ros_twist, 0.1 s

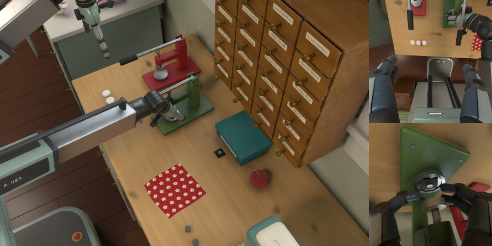R 766 82 45, 39 35 -85, -46 88 15, 35, tips 0 -26 129, 12 26 130, -12 25 130. L 587 207 395, 0 0 -100, 0 -100 0, 126, tips 0 75 145, 12 -74 147, -12 -74 147. Camera 424 -775 1204, 25 54 -80, 88 -47 -5

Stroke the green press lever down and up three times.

right_twist: {linear: {x: -0.029, y: -0.020, z: 0.000}, angular: {x: 0.00, y: 0.00, z: 0.00}}
right_gripper: {position: 0.035}
right_thumb: {thumb_x: 0.000, thumb_y: 0.000, thumb_z: 0.000}
right_index: {index_x: 0.000, index_y: 0.000, index_z: 0.000}
right_middle: {middle_x: 0.000, middle_y: 0.000, middle_z: 0.000}
left_twist: {linear: {x: 0.000, y: 0.000, z: 0.000}, angular: {x: 0.00, y: 0.00, z: 0.00}}
left_gripper: {position: 0.126}
left_thumb: {thumb_x: 0.000, thumb_y: 0.000, thumb_z: 0.000}
left_index: {index_x: 0.000, index_y: 0.000, index_z: 0.000}
left_middle: {middle_x: 0.000, middle_y: 0.000, middle_z: 0.000}
